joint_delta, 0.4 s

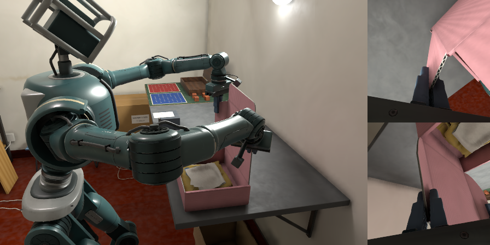R joints 110 53 -113 94 -58 41 -29, 569 -175 243, 38 59 -71, -83 55 0, 6. L joints 95 27 -81 67 89 -101 -20, 573 178 243, 1 1 -100, -87 -49 -1, 3. Torso joints 391. Base. Camera 202 -875 666, 19 90 -40, 98 -21 0

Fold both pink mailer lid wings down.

R595488391598321406813501 L496502507527503492653502 B500500500
